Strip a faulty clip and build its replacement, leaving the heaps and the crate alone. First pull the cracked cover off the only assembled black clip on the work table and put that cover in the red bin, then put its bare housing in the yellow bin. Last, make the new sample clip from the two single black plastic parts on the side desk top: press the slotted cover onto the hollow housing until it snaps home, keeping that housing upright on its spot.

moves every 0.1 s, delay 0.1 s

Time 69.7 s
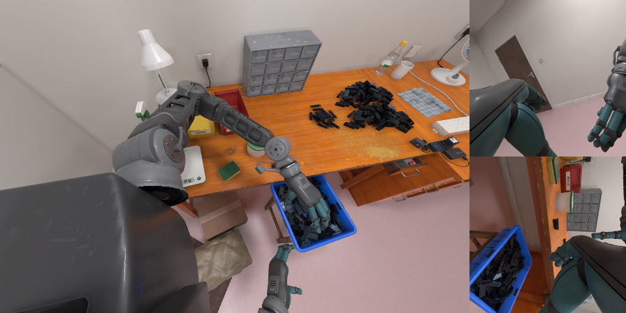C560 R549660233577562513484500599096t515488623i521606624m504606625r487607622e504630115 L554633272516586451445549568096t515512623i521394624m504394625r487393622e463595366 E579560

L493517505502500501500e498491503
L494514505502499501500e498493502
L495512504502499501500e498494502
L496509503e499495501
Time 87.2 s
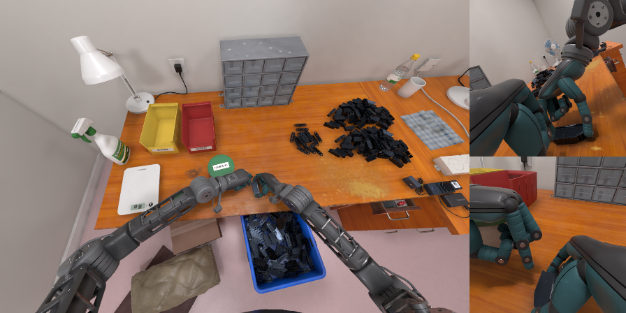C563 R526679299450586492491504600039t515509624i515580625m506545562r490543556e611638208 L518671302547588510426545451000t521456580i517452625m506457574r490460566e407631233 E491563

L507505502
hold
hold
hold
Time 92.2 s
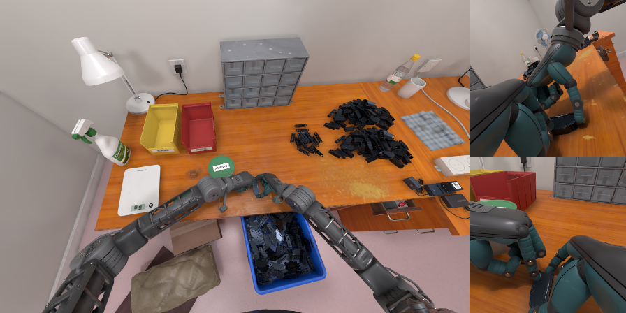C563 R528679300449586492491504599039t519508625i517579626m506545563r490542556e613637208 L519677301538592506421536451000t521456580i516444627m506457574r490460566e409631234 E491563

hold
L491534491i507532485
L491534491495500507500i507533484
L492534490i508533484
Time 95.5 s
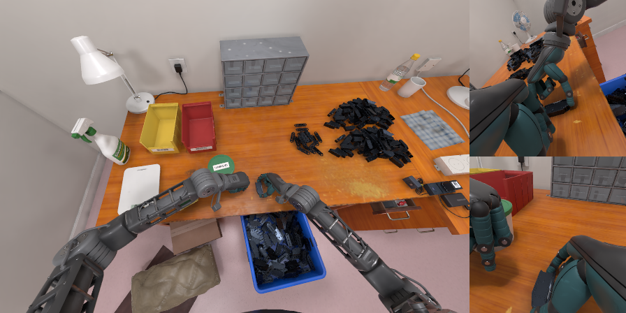C563 R531678299450586492491504600039t516508624i515580626m507545563r490543556e615635207 L508668295512599497408510461000t521456581i517452625m506457574r490460566e404621242 E491563

L488489495499511516500
Rt500510500 L488489495499510516500
Ri501491499 L488489495498510516500
L489490495498509515500
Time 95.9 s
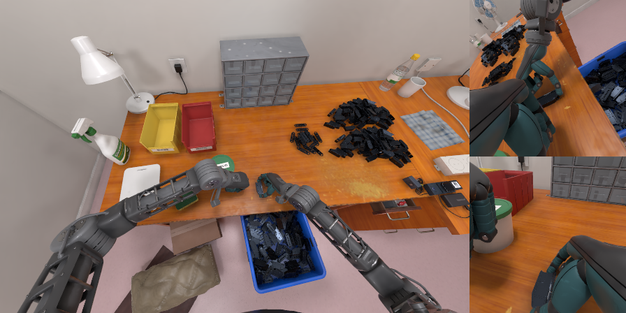C563 R531678299450586492491504600039t516508624i515580625m506545564r490543556e615635207 L502663293487599495404487476000t521456581i517452624m506457574r490460566e406615251 E491563

Rt500511499i501489499m500500499 L490491496499509514500
L491493496499508512500
L493494497499506509500
Rt500510500i501491499 L495496498499504507500
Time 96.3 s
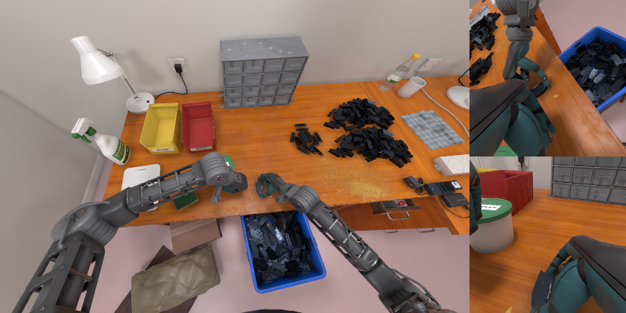C563 R531679299450586492491504600039t516508624i515580625m506545563r490543556e615635207 L497659291468595497406468488000t521456581i517452624m506457574r490460566e409610256 E491563

Rt500509500i501492499 L497497498499503505500
Rt500508500i500493500m500500501
Ri500493500r500499501 L499500500
Rt500509500i500492500
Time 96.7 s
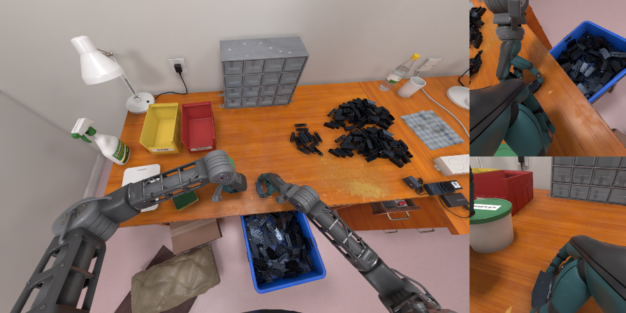C563 R531679299450586492491504600039t516508624i515580625m506545563r490543556e615635207 L496657290463593497408463492000t521456581i517452624m506457574r490460566e410608257 E491563

Ri501492499
Lt501499500i500498501
Lt510489503i498479504m500499510r500501503
Lt523475508i500446500m498483538r500498523
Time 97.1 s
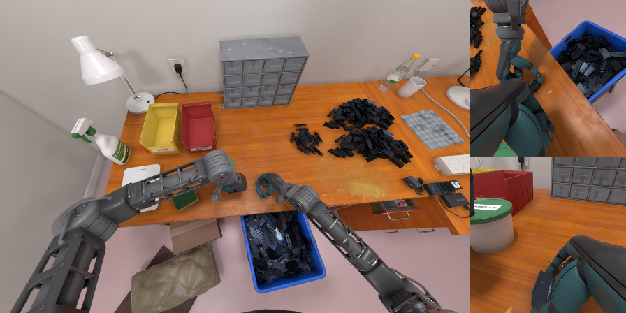C563 R531679299450586492491504600039t516508624i515580625m506545564r490542557e615635207 L496657291463593497408463492000t522455581i517450625m506457575r490460566e410609257 E491563

Lt530463504i505422482m497436549r496465551
Lt526459494i507429469m498402522r493412539
Lt513463484i509459473m500411487r492404508
Lt503478486i506485486r498437483
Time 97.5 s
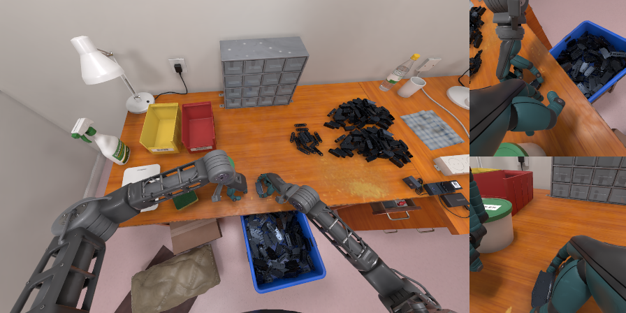C563 R531679299450586492491504600039t516508624i515580625m506545564r490542557e615635207 L496657290463593497408463492027t558413585i521365606m503376623r484399622e410609257 E491563

Lt497490492i504496495r500479485
Lt496498500m501496495r501494494
Rt501510499i501490499 L501501499502499501500t498499500r500494494
Rt501511500i501489499r500501499 L504503498506497502500t498500501
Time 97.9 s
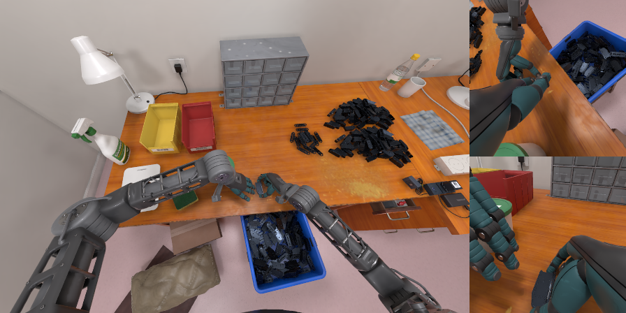C563 R531679299450586492491504600039t516508624i515580625m506545564r490542557e615635207 L496657291463593497408463491029t556397575i527357597m504348603r483359602e410609257 E491563

Rm500500499 L507506497511495502500t500500499
Rt500510500i500491499 L508508496514494503500
Ri500490499 L508508496514493503500
L508508496515493503500e507503502
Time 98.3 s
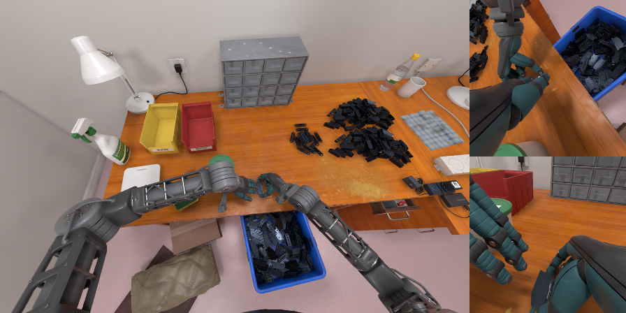C563 R531679299450586492491504600039t517508624i515580625m506545563r490543556e615635207 L498660290459591507410461480029t555396574i527357597m505347602r483355598e411610257 E491563

L508508496515493504500t500499500
L508507497515494504500
L508508497514494503500
L508509497510495502500
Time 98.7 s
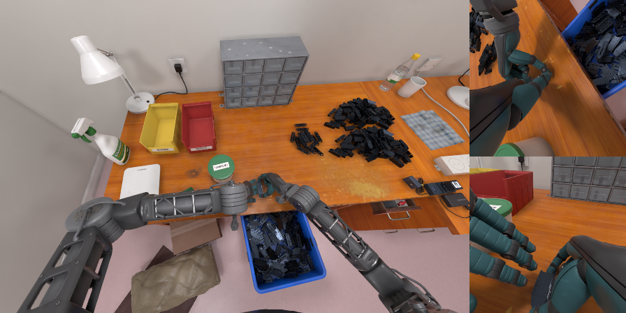C563 R531678299450586492491504600039t517508624i515580625m507545563r490543556e615635207 L501662289453585522415463462029t556396574i527357597m505347602r483355598e415612258 E491563

L508511498507497501500t501500500
L507512500
L505511500t499500500
L503506500t497499501
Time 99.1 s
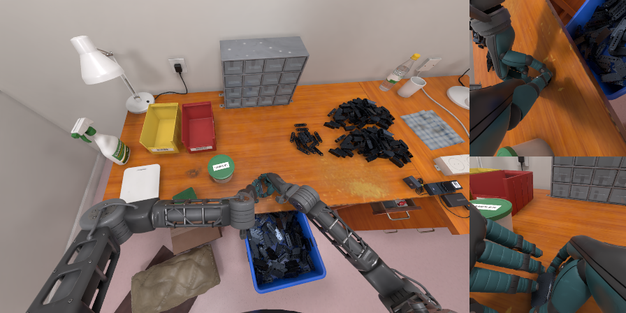C563 R531678299450586492491504600039t517508624i515580625m507545563r490543556e615635207 L504667288450581529418466454029t557396574i527357597m505347602r483355598e419615257 E491563

hold
L500501500t495498500
hold
L500501500
Rt498510499i501490499 L501503500t501501500
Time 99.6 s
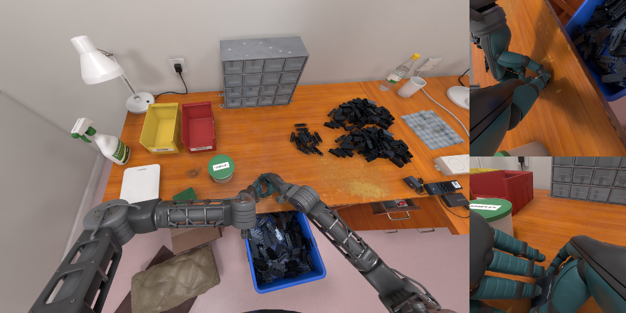C563 R531678299450586492491504600039t517508624i515580625m507545563r490543556e615635207 L505669289450581529418466454028t552395574i527357597m505347602r483355598e420616257 E491563

L501505500t502501500
L501505500t503501500
Ri501491500 L501505500
Rt500508500i501492500 L501506500
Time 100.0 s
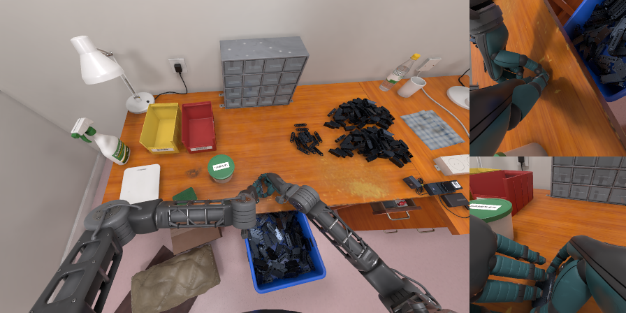C563 R531678299450586492491504600039t516508624i515580625m507545563r490543556e615635207 L505670289450581529418466454029t554396574i527357597m505347602r483355598e420616257 E491563

Ri501493500m500500501 L501506499
R500500500t500507500r500499501 L500500500
Ri500494499m500500502r500499502
Li502500500
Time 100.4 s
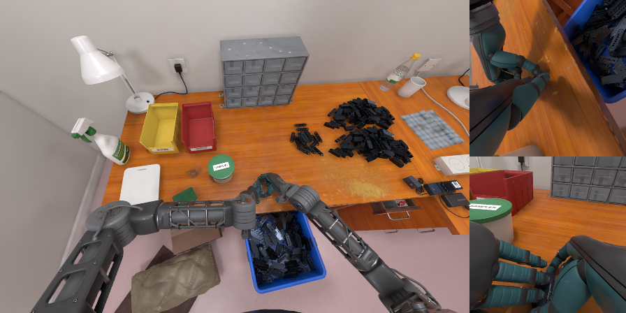C563 R531678299450586492491504600039t516508624i516580626m506545564r490543557e615635207 L506671289450582529418466454029t555396574i526356597m505347602r483355598e420617257 E491563

Rm500500502
hold
hold
R500500500501500500500t501508500i501492500 L499502499i501501501
R500501499503500500500t501510500i501490499m500500499 L499503498
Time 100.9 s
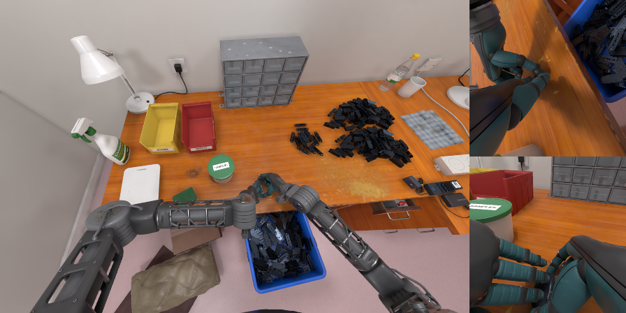C563 R531678299450586492491504600039t516508624i515580625m506545566r490542558e615635207 L506671289450582529418466454029t555396574i526356596m505347602r483355598e420617257 E491563

R500501499504500500500m500500498r500500499 L498505498
R500501499504500501500i500491499r500501498 L498506498i502501501
R500502499503500501500t499509500 L497506498
R500502499503500500500 L497507498i504502503
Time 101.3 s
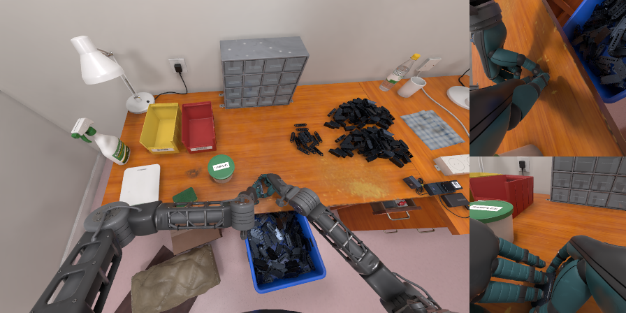C563 R532679299449586497491498600039t517508624i515579625m506545564r490543556e615635205 L505673288451582530417468454030t555396574i524355595m504347601r483355598e419617256 E491563

Rt499508500i501493500 Li505503504
Rt498508500r500499501 Lm500500501
Rm500500501 Li506503503
Li507503503m500501502
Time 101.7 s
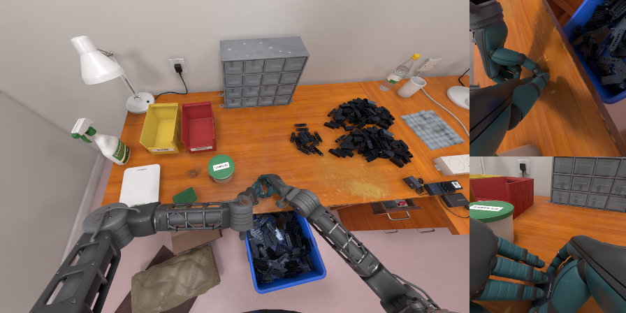C563 R532679299450586498491497600039t518508624i515580626m506545564r490542557e615635204 L505673288452583530417469454031t555396574i524354594m504346601r483355598e418617255 E491563

Li507504504
Li508506506m501500501
L499505498m501501501
L497508498499500501500i509506506m501502502
L495512497499500499500m501504504
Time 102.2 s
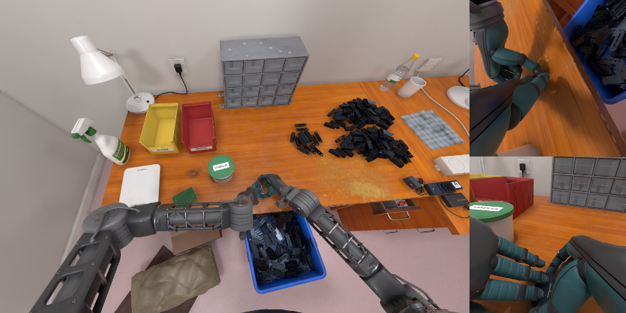C563 R532679299450586498491497600039t518508624i515580626m506545565r490542557e615635204 L505673288453583530417470453029t555396574i525355595m504348604r483355598e418618254 E491563

L493515496498500499500i509506506m501499498
L493516495498501499500m501498497
L493517495498501499500m501498497
L493518494498500500500i510506507m502499497
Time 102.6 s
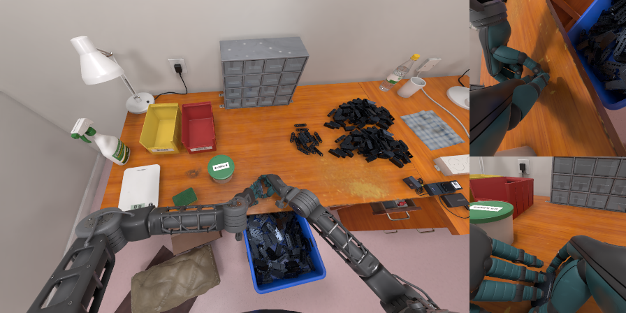C563 R531679299450586498491497600040t518507624i516579626m506545565r490542557e615635204 L504676288460586532414478453030t555396574i525354594m503348604r483355598e413619252 E491563

R500501499t497509500i501493499 L493519494497500500500m502503502
L493519494497501501500i511508509m503500498
L493516495497501503500i511510511m504504502
Rt496511499i500492499m500500499 Li511512513m504501499
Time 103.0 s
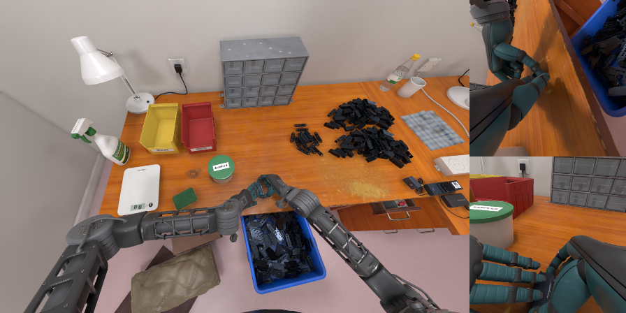C563 R531679299450586498491497600040t518507624i516579625m506545565r490542557e615635204 L503679288469589533413488453032t555396574i525352591m502345600r483355598e408620246 E491563

Rt496512499i500491499r500501499 L496512495i511513514m505502500
Rt497512499m500500498 Li511515515m505504502
Rt497511500 Li512516516m504502502
Rt498509500i501494500 Li512516516m504502502
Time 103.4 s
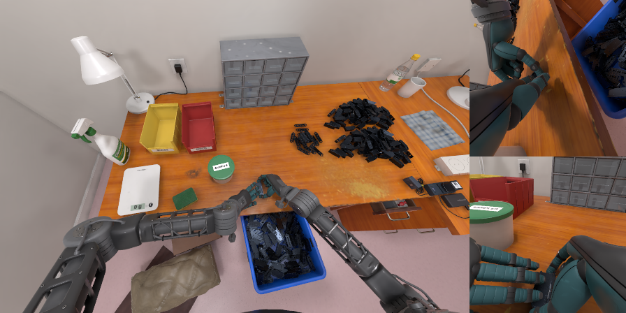C563 R531679299450586498491497600039t517507624i515579625m506545563r490543556e615635204 L503680288470590533413489453032t555396574i525352591m504346598r483355598e408620246 E491563

Rt498507500i501496500m500500502r500499501 L495512495496501508500i512517517m503502503
R501501499501499500500m500499503r500499502 L494513495494501508500i513516516
R502501499501497500500m500499503r500499503 L493514495491501508500i513517517m503502504
R503501500500496500500t497509500i500494499 L492515495490501508500
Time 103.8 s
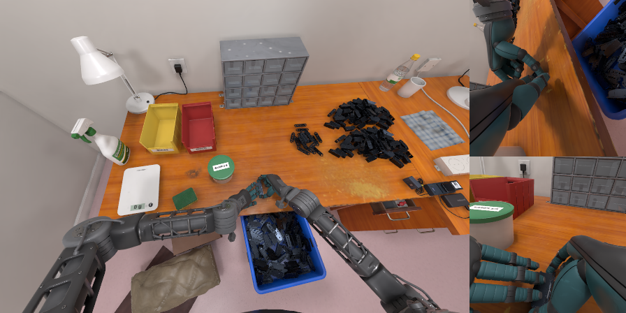C563 R532679299450586498490496599040t518507624i516579626m506544566r490542558e616634205 L503680288471591530412488453033t555396574i526351590m504344597r483355598e407620246 E491563

R504501500500496500500t496509500r500500501 L492516495490501508500i513519519m504504506
R504501500501496500500m500501500r500500499 L491517495489501509500i512521520
R505500500501496500500t493510500i500493500m500501499 L491518494488501509500i512522521m503507509
R505500500500496500500t492511499i501491499m500501498r500501498 L491520494488502510500i511524522
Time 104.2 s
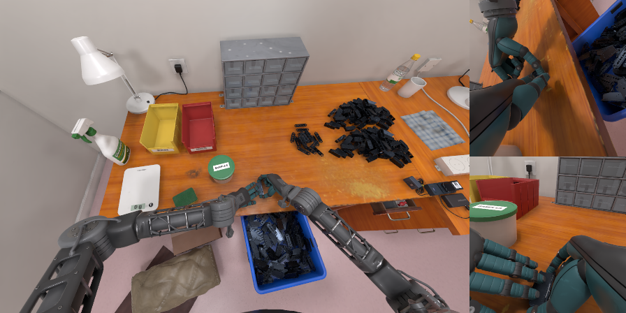C563 R532679299449586495484496599040t521507624i515579625m506545566r490542558e619632207 L502680288475594522412487455034t555396574i528351590m505342595r483355598e406619247 E491563

R506500500500496500500t491512499i501490499 L490521494489502511500
Rt490512499m500500498r500501498 L491521494491501512500i510525522m504509512
Ri501491499 L492521493m504511513
Rt489511499 Lm504511512
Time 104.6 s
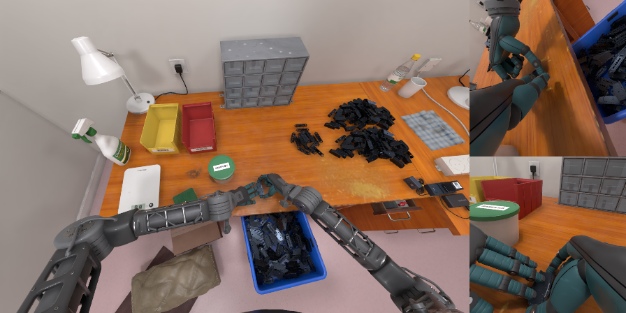C563 R532679299449586494482496598039t522508624i516579625m506545563r490543556e621631209 L502680288477596518411487457034t555396574i529352591m504341595r483355598e405618246 E491563

Rt490510499i501492499 Li508525522m504513514
Li508526522m503511512
Rt489510499 Li507527523m503514515
R505500500500499499500r500500501 L492521493m503514516
R503500499500502499500 L494515494i506527523m504514516
R501500499500504499500 L496509495i506527523m504515516
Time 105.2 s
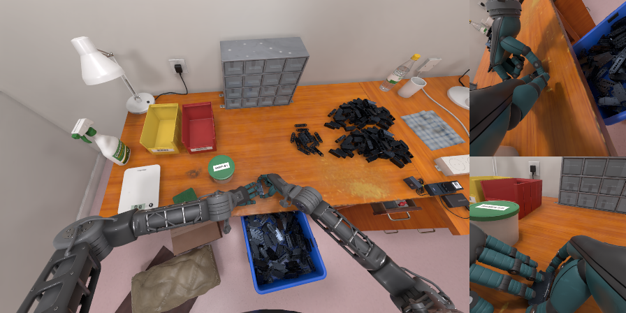C563 R532679299449586494483496598039t522507624i516579625m506545563r490543556e619632208 L502680288478596518411487457032t555396574i529354593m504343597r483355598e405618247 E491563

R500500498501505499500 L497504496i505528522m503515515e517494518
R499500498501506500500 L498501497i504526520m503513513
R500501499500504500500 L498499498i504524517
Rt496509500i500493500m500500501r500499500 L500497499i503523514m502508508
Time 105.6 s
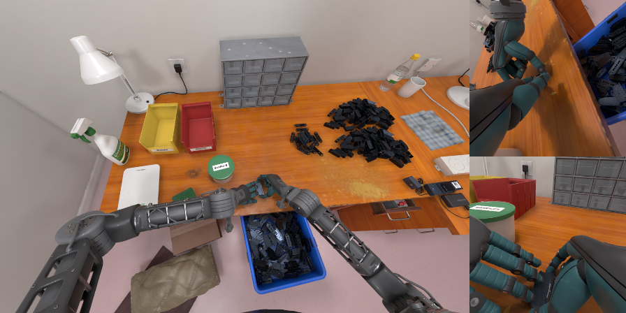C563 R531678299449586499491496600039t516508624i516579625m506545563r490543557e615635204 L503675288473595516411482457021t555396574i532368607m505352608r483355598e408616251 E491563

L503497501497498508500i497493496m502508508
Rt497509500i500492499 L504500501498495505500i495480487m502505505
L504502501498494504500i495480486m501503502
L504503501498494503500i496489490m499501500
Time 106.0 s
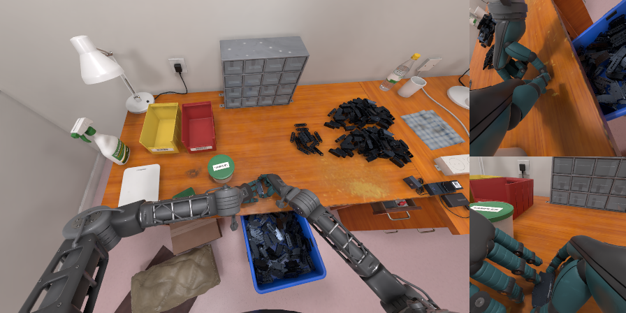C563 R531678299449586499491497600039t516508624i516580626m506545564r490542557e615635204 L505674288468594513414477454020t555396574i530367607m508354610r483355598e412616253 E491563

Rt498509500i501490499 L502506502i498492493
Rt498509500i501487499m500500499 L500508502i497492493m498501501
Rt497510500r500501499 L498510500499499503500i499495495m498503502
Rt498511500 L498511499i499498497m498502502
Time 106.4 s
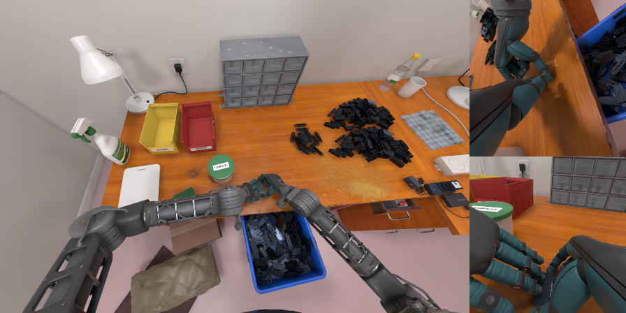C563 R532678300450586499491497600039t516509624i515580625m506545564r490542557e615635204 L505674289468594512416477451026t555396574i527358599m506351606r483355598e412617253 E491563

L498510500m499502502
Rt498510499 Lm500503503
L498507500m501503503
Lm501503503
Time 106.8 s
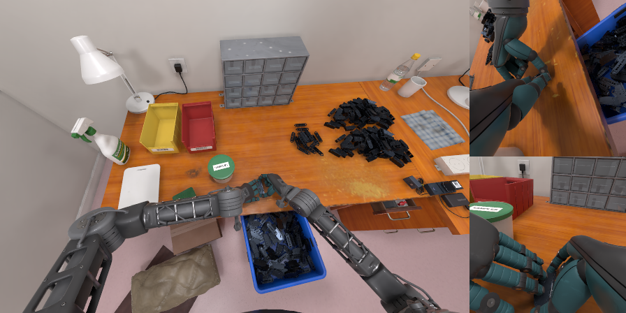C563 R532678300450586498491497600039t516509624i515580626m506545563r490543556e615634204 L505675289469594513416478451029t555396574i527356596m503348603r483355598e412617252 E491563

Lm502503504
hold
Rt498509500i501490499 Li500501501
R500501499501499500500t498508500 L498509499m503503503
R501501499501498500500 L496512499
R502501499t498509500 L495514498i500501502
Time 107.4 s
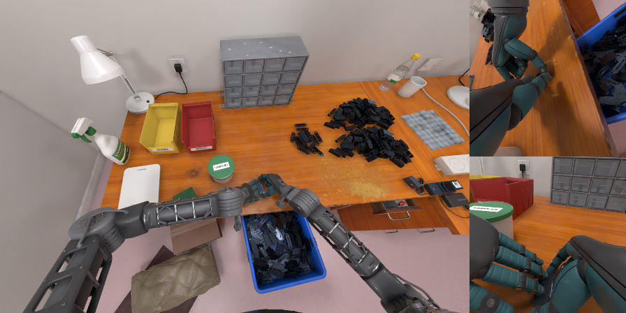C563 R532678300450586499491496600039t516509624i515580626m506545563r490543556e615634204 L505676289469594513416479451029t555396574i527356596m503347602r483355598e412617252 E491563

R502501499500498500500t498510500i502488499 L495515498m504504505
R503501499500497500500 L495516497
L495518497i501504505
R503501499501498500500t496510499i501488499 L495519497i501506507m505507509
